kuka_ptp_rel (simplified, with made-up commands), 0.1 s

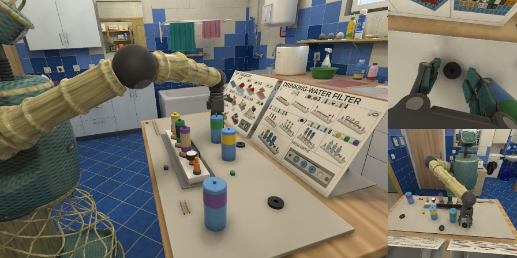R joints 115 4 62 72 -57 -75 56, 831 157 47, 0 0 -100, 2 -100 0, 60. Torso joints 473. Base. Camera 671 -818 431, 4 93 -37, 100 -6 -5

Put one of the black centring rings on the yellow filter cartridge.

PTP_REL {A1 -0.15, A2 -0.07, A3 -0.20, A4 0.11, A5 -0.06, A6 0.33, A7 0.08}
